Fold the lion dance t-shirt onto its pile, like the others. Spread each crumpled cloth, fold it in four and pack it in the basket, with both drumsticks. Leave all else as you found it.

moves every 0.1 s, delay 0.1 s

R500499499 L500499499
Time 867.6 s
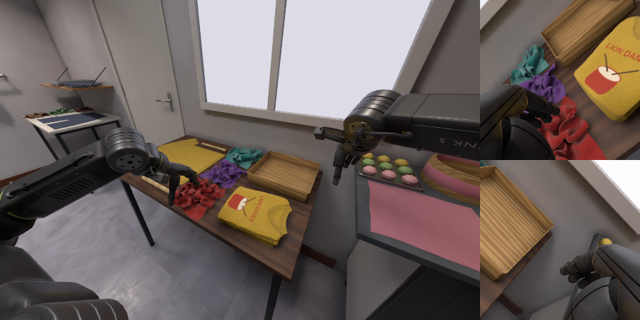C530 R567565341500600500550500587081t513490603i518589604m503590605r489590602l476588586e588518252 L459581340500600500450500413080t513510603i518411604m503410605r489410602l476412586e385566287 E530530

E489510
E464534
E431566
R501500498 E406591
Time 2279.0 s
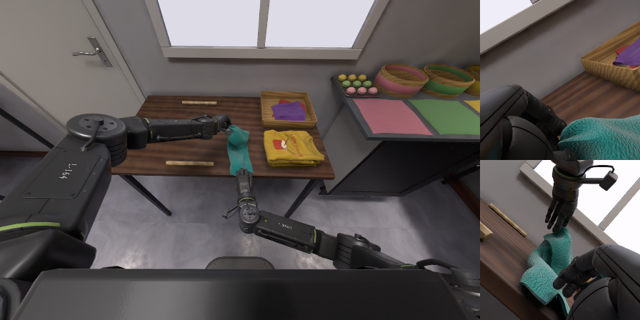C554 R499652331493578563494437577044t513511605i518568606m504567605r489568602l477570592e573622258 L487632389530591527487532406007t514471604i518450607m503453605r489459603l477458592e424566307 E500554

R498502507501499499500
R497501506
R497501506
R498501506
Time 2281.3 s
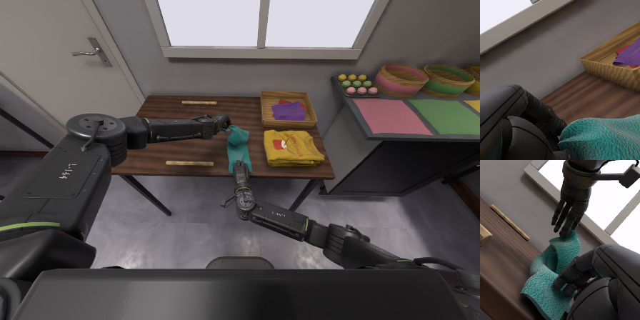C554 R496653341493577564492436576042t513512605i518567606m504567605r489567602l477569592e569621263 L487632389530591527487532406007t514471604i518450607m503453605r489459603l477458592e424566307 E500554

R500496495t500505500i500494500m500495500r500495500l500496500
R501497496t500504500i500493500m500495500r500495500l500496500
R501498496t500504500i500493500r500495500l500496500
Rt500505500i500493500m500495500r500495500l500495500
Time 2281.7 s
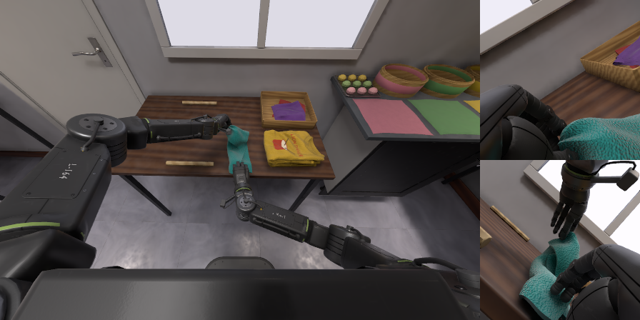C554 R495652340493577564492436576031t513517605i518560606m504561605r489561602l476564592e569621263 L487632389530591527487532406007t514471604i518450607m503453605r489459603l477458592e424566307 E500554

Rt500505500i500493500r500495500l500495500
Rt500505499i500493499m500495500r500495500l500495500
Rt500505499i500493499m500495500r500495500l500494500
Rt500504500i500494500m500495500r500495500l500494500
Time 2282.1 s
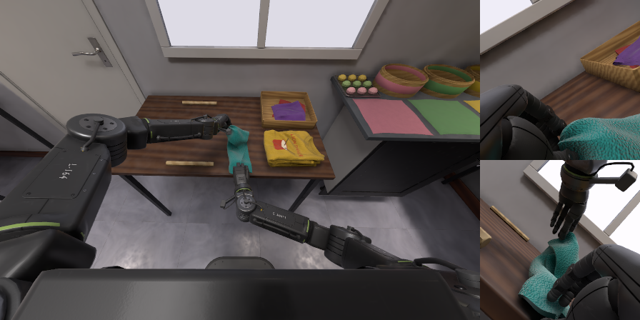C554 R496652340493577564492436576017t513523605i518550606m504555605r489554602l476557592e569621262 L487632389530591527487532406007t514471604i518450607m503453605r489459603l477458592e424566307 E500554

Ri500495500m500495500r500495500l501494500
Rt500503500i500495500m500495500r500495500l501494500
Rt500504500i500494499m500495500r500495500l500494500
Rt500505500i500495499m500495500r500495500l500494500
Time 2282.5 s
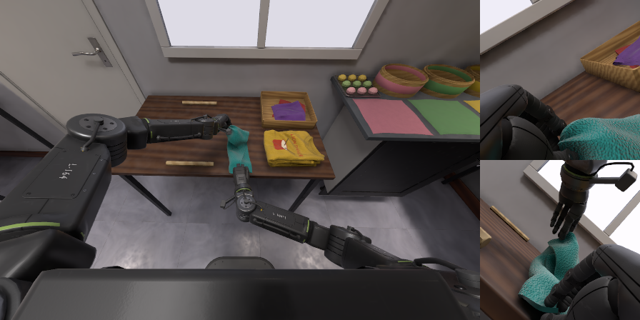C554 R496652340493577564492436576008t513527604i518544606m504549605r489549602l477551592e569621262 L487632389530591527487532406007t514471604i518450607m503453605r489459603l477458592e424566307 E500554

Rt500505500i500496499m500495500r500495500l500494500
Rt500506500m500495500r500494500l500494500
Rt500508500m500494500r500495500
Rt500505498m500497499
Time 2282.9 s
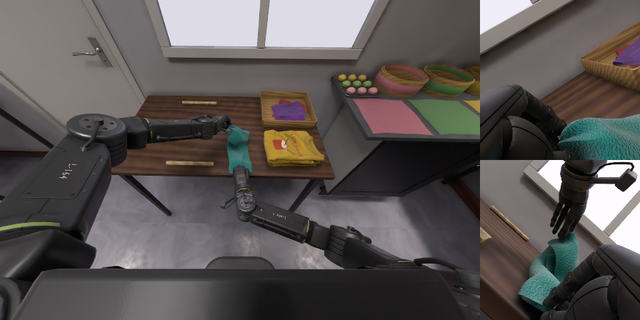C554 R496652340493577564492436576002t513529605i519542605m504544606r489542603l477542592e569621262 L487632389530591527487532406007t514471604i518450607m503453605r489459603l477458592e424566307 E500554

Rt500515495i498491496m500495497
Rt501523491i498487494m500493496
Rt502527489i497486493m501493496
Rm501493497
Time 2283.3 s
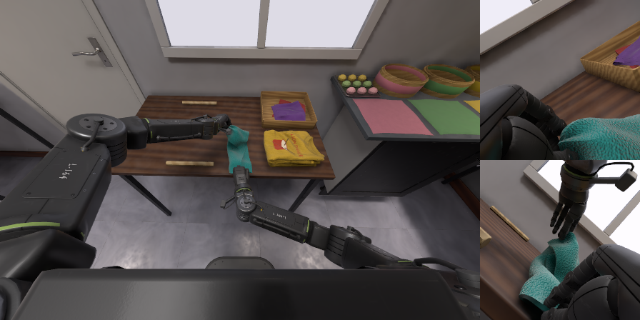C554 R496652340493577564492436576000t512531605i517542605m503541605r489539602l477540592e569621262 L487632389530591527487532406007t514471604i518450607m503453605r489459603l477458592e424566307 E500554

hold
hold
Rt502519491i496487494
hold
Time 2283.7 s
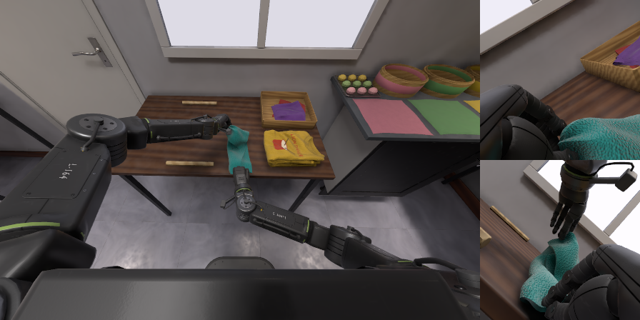C554 R496652340493577564492436576000t512537604i519541605m504536603r489539602l477540592e569621262 L487632389530591527487532406007t514471604i518450607m503453605r489459603l477458592e424566307 E500554

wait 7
R502495499
R504491499
R507488499e509496504
R510488499
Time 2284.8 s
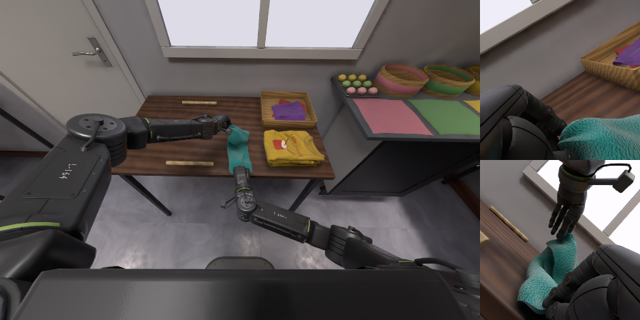C554 R496650340493577564492436576000t512537604i519541605m504536603r489539602l477540592e570621262 L487632389530591527487532406007t514471604i518450607m503453605r489459603l477458592e424566307 E500554

R513488500
R516490500
R517492501
R516495501
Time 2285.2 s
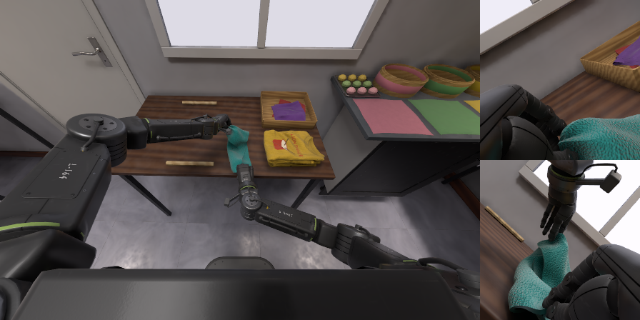C554 R500647340493577564492436576000t512537604i519541605m504536603r489539602l477540592e574620263 L487632389530591527487532406007t514471604i518450607m503453605r489459603l477458592e424566307 E500554

hold
hold
R503499499
hold
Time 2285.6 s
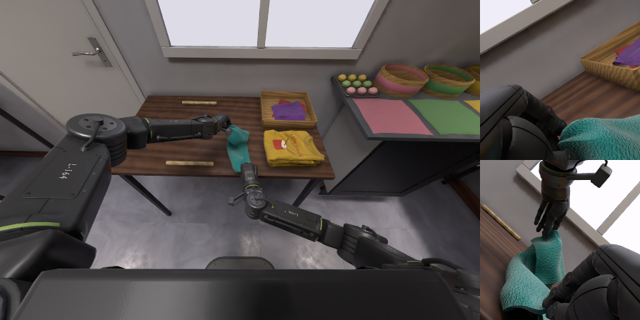C554 R503646340493577564492436576000t512537604i519541605m504536603r489539602l477540592e577619263 L487632389530591527487532406007t514471604i518450607m503453605r489459603l477458592e424566307 E500554

hold
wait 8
R504499500
R509499500
R514498501
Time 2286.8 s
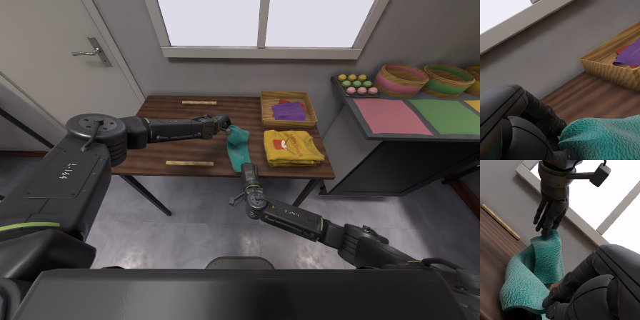C554 R504646340493577564492436576000t512537604i519541605m504536603r489539602l477540592e578619262 L487632389530591527487532406007t514471604i518450607m503453605r489459603l477458592e424566307 E500554

R517498502
R517499503
R516500504
R514504506
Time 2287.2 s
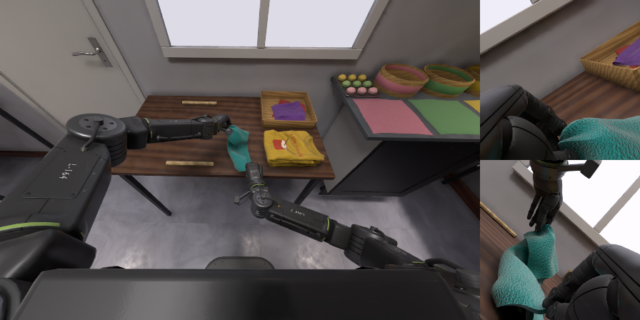C554 R509646341493577564492436576000t512537604i519541605m504536603r489539602l477540592e581618262 L487632389530591527487532406007t514471604i518450607m503453605r489459603l477458592e424566307 E500554

R512507507e506495503
R510510508
R507511507
hold
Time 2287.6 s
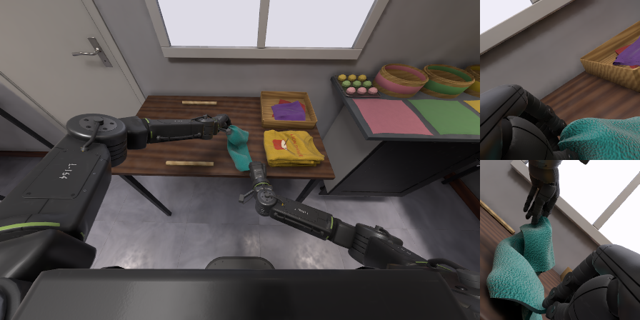C554 R512648343493577564492436576000t512537604i519541605m504536603r489539602l477540592e583616262 L487633389530591527487532406007t514471604i518450607m503453605r489459603l477458592e424566307 E500554

R502504502
hold
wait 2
R500500500
R500501502
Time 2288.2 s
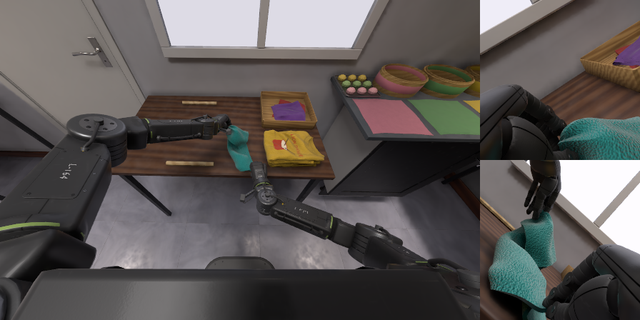C554 R513650344493577564492436576000t512537604i519541605m504536603r489539602l477540592e583616262 L487633389530591527487532406007t514471604i518450607m503453605r489459603l477458592e424566307 E500554

R500502503
R500503504
R500504503
R500504503
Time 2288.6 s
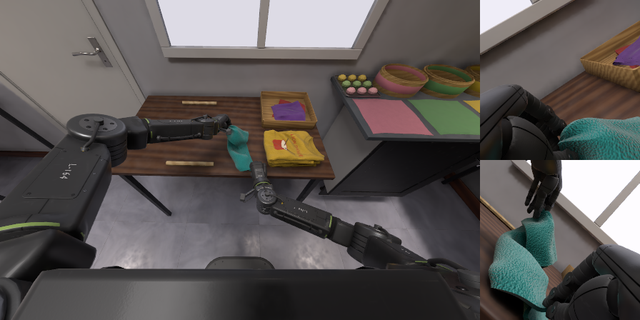C554 R513651346493577564492436576000t512537604i519541605m504536603r489539602l477540592e583616262 L487633389530591527487532406007t514471604i518450607m503453605r489459603l477458592e424566307 E500554

R500504502
R500504501
R500504501
R500504500
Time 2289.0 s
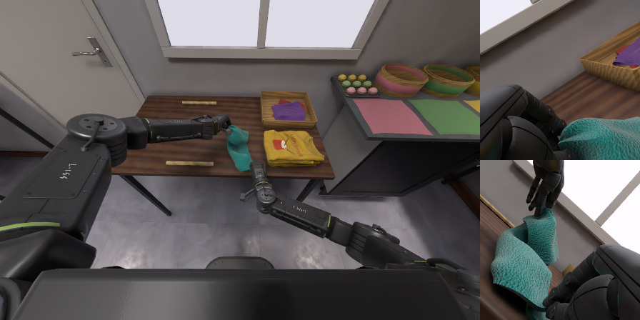C554 R513652346493577564492436576000t512537604i519541605m504536603r489539602l477540592e582617263 L487633389530591527487532406007t514471604i518450607m503453605r489459603l477458592e424566307 E500554

R500504500
R500505500
R500505500
R500506499
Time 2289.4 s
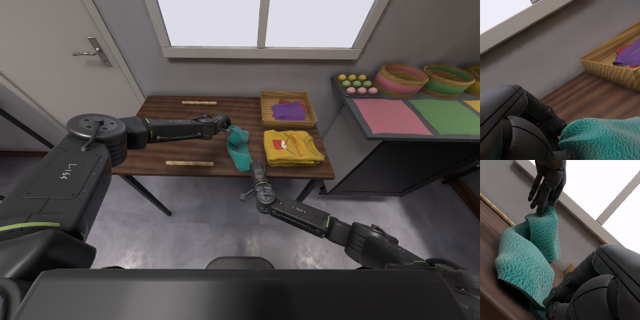C554 R513654347493577564492436576000t512537604i519541605m504536603r489539602l477540592e582617263 L487633389530591527487532406007t514471604i518450607m503453605r489459603l477458592e424566307 E500554

R500505499
hold
R500499499
hold
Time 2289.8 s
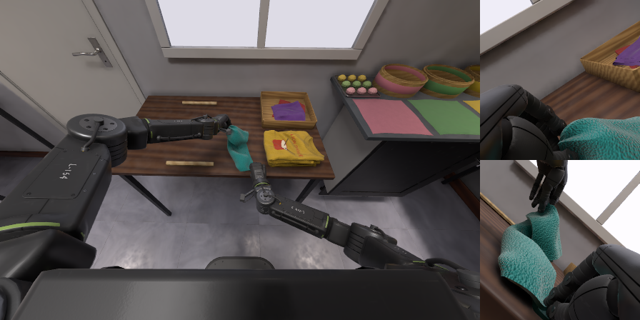C554 R513654347493577564492436576000t512538604i519541605m504536603r489539602l477540592e581617263 L487632389530591527487532406007t514471604i518450607m503453605r489459603l477458592e424566307 E500554

hold
hold
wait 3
R500500498 L500500497
R500500496 L501500495
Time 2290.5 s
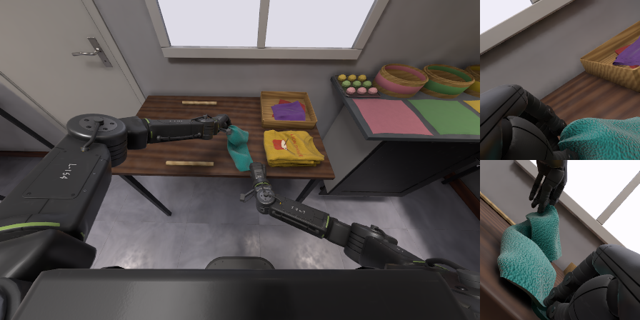C554 R513654347493577564492436576000t512538604i519541605m504536603r489539602l477540592e581617262 L487633389530591527487532406007t514471604i518450607m503453605r489459603l477458592e424566307 E500554

R500500494 L502501493
R500500493 L503501492
R500500492 L503502490
R500500491 L503503490
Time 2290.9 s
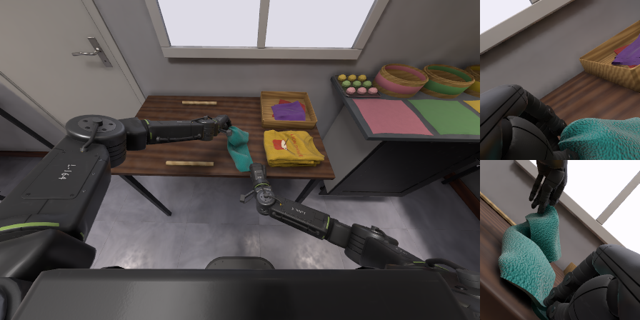C554 R513654346493577564492436576000t512538604i519541605m504536603r489539602l477540592e582617262 L488633387530591527487532406007t514471604i518450607m503453605r489459603l477458592e423566306 E500554

R500500490 L503503489
R500500490 L504503489
R500500490 L504502489
R500501491 L504502490
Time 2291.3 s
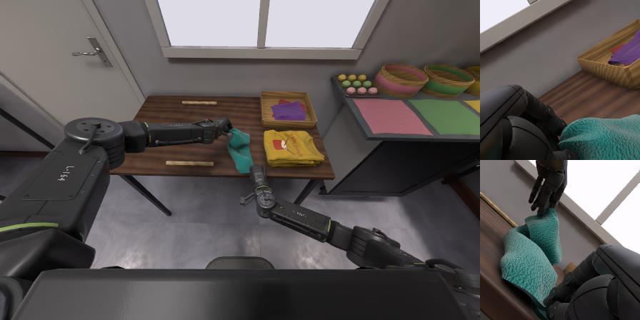C554 R513654343493577564492436576000t512538604i519541605m504536603r489539602l477540592e582618260 L489634384530591528487532406007t514471604i518450607m503453605r489459603l477458592e422568306 E500554

R500500492 L503502491
R500500493 L502502492
hold
hold
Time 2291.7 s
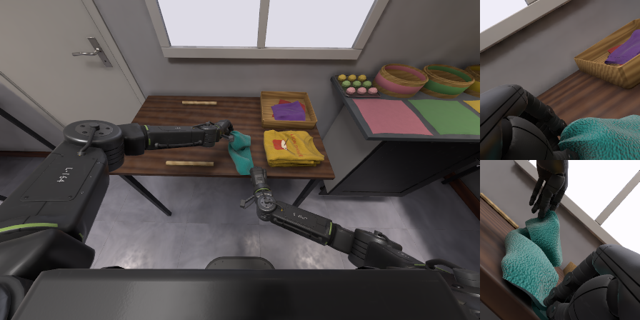C554 R513654341493577564492436576000t512538604i519541605m504536603r489539602l477540592e583618259 L490635382530591527487532406007t514471604i518450607m503453605r489459603l477458592e421569305 E500554

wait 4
L501499499
hold
hold
R500499498t503515493i498489495m500501500r500502500l499502500
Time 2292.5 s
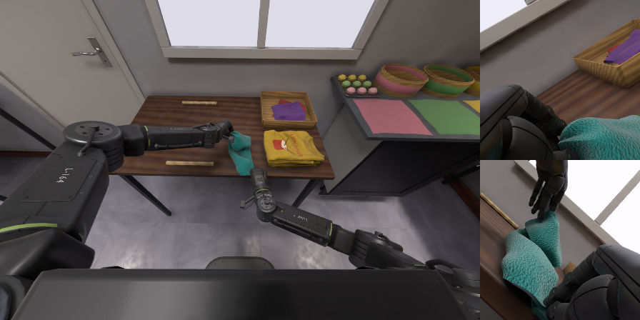C554 R513654340493577564492436576000t512538604i519541605m504536603r489539602l477540592e583618258 L490635381530591527487532406007t514471604i518450607m503453605r489459603l477458592e421569305 E500554

R500497498t501500498i499501499m499512502r499512501l498510501
R500495497t500483501i500518502m499520503r499518501l498520501
R500493498t500477501i499521500m499524502r499521500l501523499
R500492498t502476501i499518500m500517501r501514499l502516499
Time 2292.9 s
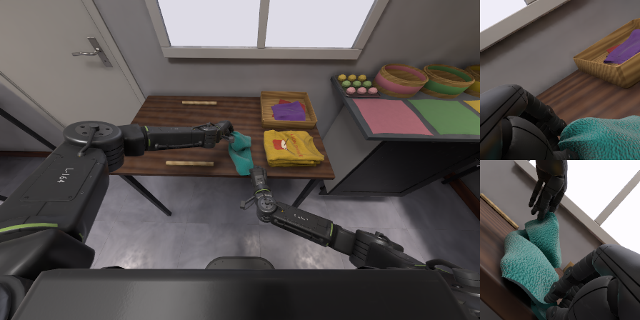C554 R513653340493577564492436576006t512531604i519550606m503550605r488552603l474554593e583618258 L490635381530591527487532406007t514471604i518450607m503453605r489459603l477458592e421569305 E500554

R500493498t501480500i498511499m501510500r501508499l502507499
R500493498t500492500i499504500m501504500r501504499l501502500
R500494497t500501500
R499495497
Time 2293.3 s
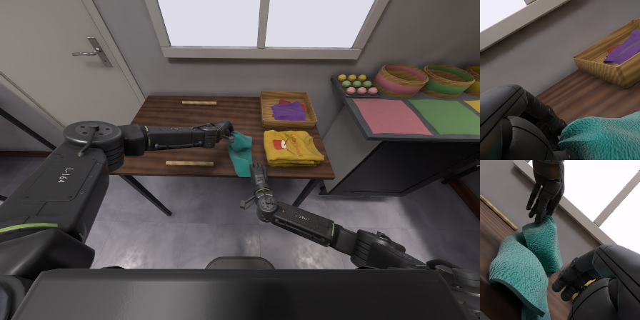C554 R513652339493577564492436576040t513511604i518564605m503563606r489563602l477565592e584618258 L490635381530591527487532406007t514471604i518450607m503453605r489459603l477458592e421569305 E500554

hold
R500498498
R500498498501500500500
R499499496503501500500
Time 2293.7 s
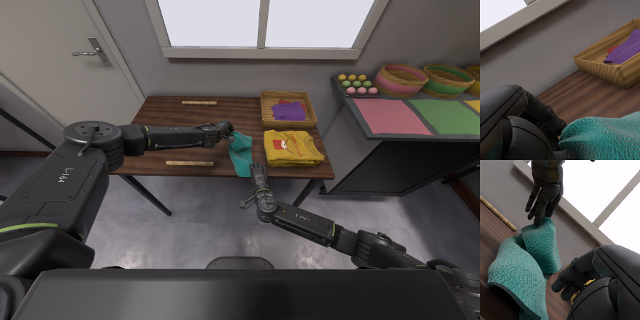C554 R513651339493577564492436576037t513514604i518564606m504563606r489564602l477565592e584618258 L490635381530591527487532406007t514471604i518450607m503453605r489459603l477458592e421569305 E500554

R498500495506501501500
R497502493509502501500
R497504493511502501500
R497505494511502501500
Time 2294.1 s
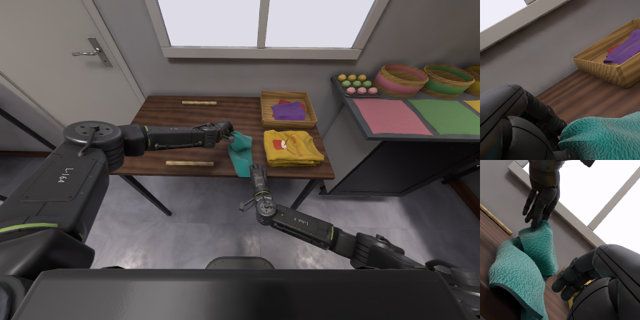C554 R513651338493574567493433573037t513514604i518564606m504563606r489564602l477565592e583618257 L490635381530591527487532406007t514471604i518450607m503453605r489459603l477458592e421569305 E500554

R497507495510502501500
R498508497508501501500
R499509499505501500500
R500510503
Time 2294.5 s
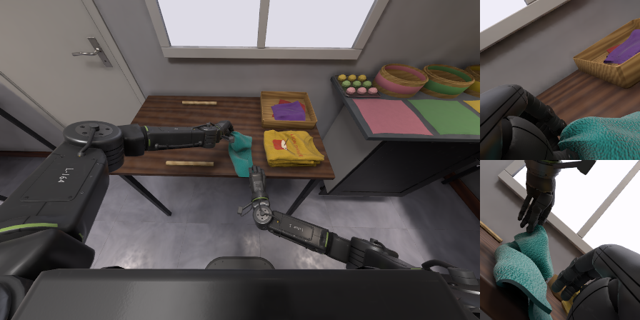C554 R512652337494566575495425566037t513514604i518564606m504563606r489564602l477565592e581620255 L490635381530591527487532406007t514471604i518450607m503453605r489459603l477458592e421569305 E500554

R500510506
R501508506
hold
hold
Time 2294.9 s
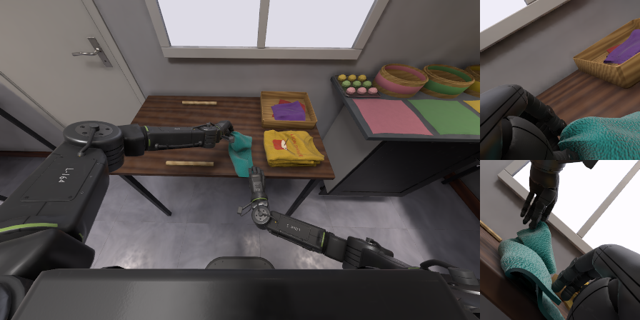C554 R512656339494565576495424564037t513514604i518564606m504563606r489564602l477565592e579621255 L490635381530591527487532406007t514471604i518450607m503453605r489459603l477458592e421569305 E500554

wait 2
R499498499
R497497498501500500500
R495496497e498500503
R494496496e497500503
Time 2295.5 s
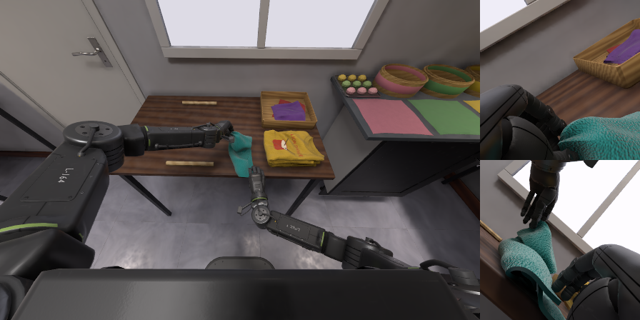C554 R512656339494564576495423564037t513514604i518564606m504563606r489564602l477565592e578621255 L490635381530591527487532406007t514471604i518450607m503453605r489459603l477458592e421569305 E500554

R494495496
R494496496
R495499496
R496503496
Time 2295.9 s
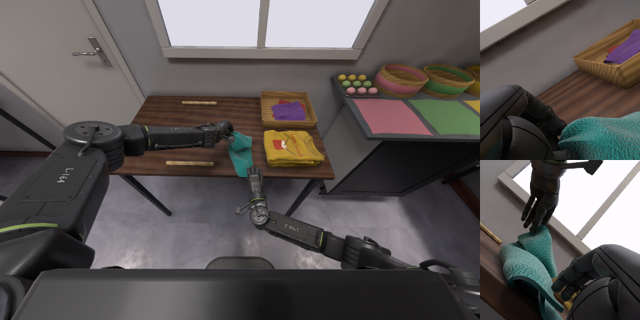C554 R510654338494564577495423564037t513514604i518564606m504563606r489564602l477565592e578621256 L490635381530591527487532406007t514471604i518450607m503453605r489459603l477458592e421569305 E500554

R499505497
R501505498
R504503499
R505502499
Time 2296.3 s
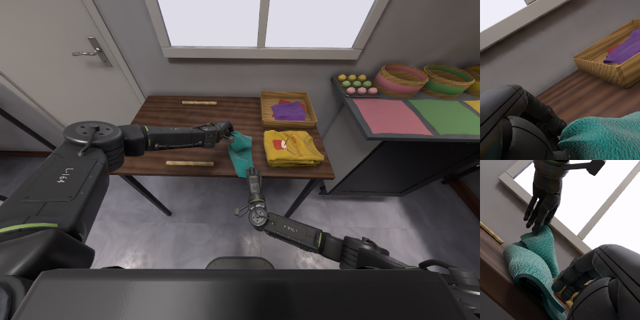C554 R509656337494564577495423564037t513514604i518564606m504563606r489564602l477565592e577622255 L490635381530591527487532406007t514471604i518450607m503453605r489459603l477458592e421569305 E500554

R506502499
R505502499
R505502500
R505502500
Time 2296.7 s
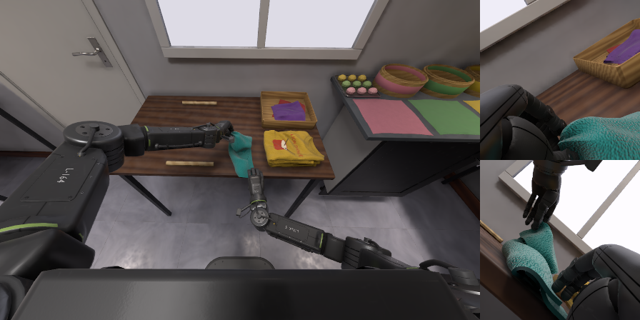C554 R511657337494564577495423564037t513514604i518564606m504563606r489564602l477565592e578621255 L490635381530591527487532406007t514471604i518450607m503452605r489459603l477458592e421569305 E500554

R505502500
R505502500
R504501499
R503500499
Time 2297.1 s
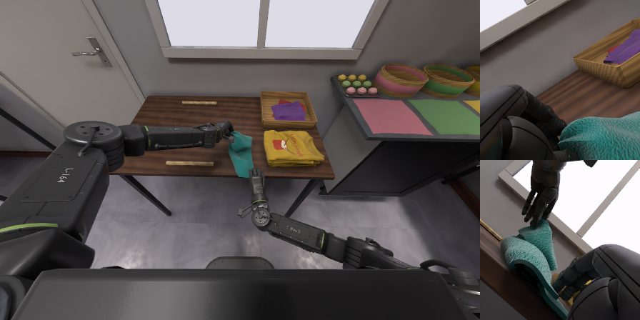C554 R512657337494564577495423564037t513514604i518564606m504563606r489564602l477565592e579621255 L490635381530591527487532406007t514471604i518450607m503452605r489459603l477458592e421569305 E500554

R502500499
hold
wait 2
R500499499
R500497498499500500500
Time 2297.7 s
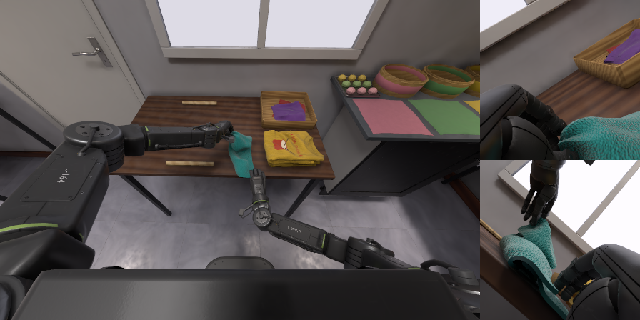C554 R513658337494564577495423564037t513514604i518564606m504563606r489564602l477565592e579621255 L490635381530591527487532406007t514471604i518450607m503452605r489459603l477458592e421569305 E500554

R500495498498500500500
R500493497497500500500
R500492497497500500500
R500491497497500500500
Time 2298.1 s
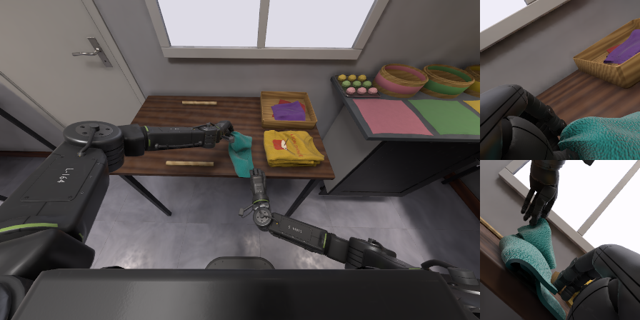C554 R513657337494566575495425565037t513514604i518564606m504563606r489564602l477565592e580621255 L490635381530591527487532406007t514471604i518450607m503452605r489459603l477458592e421569305 E500554

R500491498497500500500
R500491499496500500500
R500491500496500500500
R500491501495500500500
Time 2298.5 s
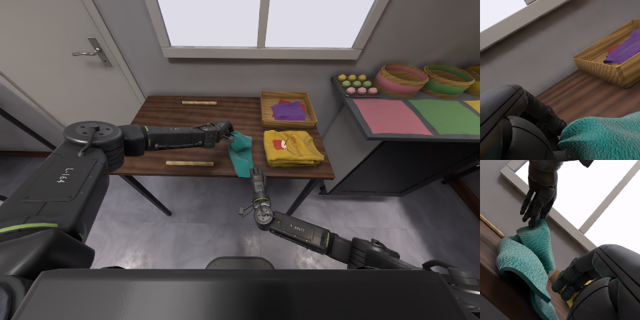C554 R513654336494568573495427568037t513514604i518564606m504563606r489564602l477565592e581620254 L490635381530591527487532406007t514471604i518450607m503452605r489459603l477458592e421569305 E500554

R500491502495500500500
R500491503495500500500
R501491504496500499500
R500493505496500499500
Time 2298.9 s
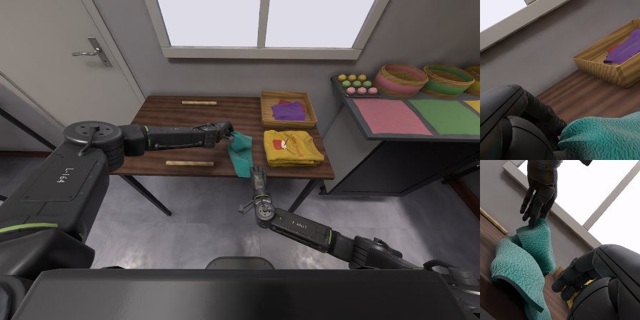C554 R513652337494572569495431572037t513514604i518564606m504563606r489564602l477565592e582620255 L490635381530591527487532406007t514471604i518450607m503452605r489459603l477458592e421569305 E500554

R500495506496500499500
R500497506
R500498507497500500500
R500498507
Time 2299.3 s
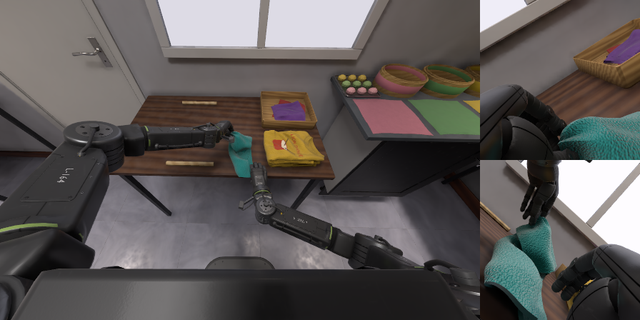C554 R513650339495575566494434575037t513514604i518564606m504563606r489564602l477565592e582619256 L490635381530591527487532406007t514471604i518450607m503452605r489459603l477458592e421569305 E500554

R499498508
R499499508499500500500
R499499507
R498500507499500500500
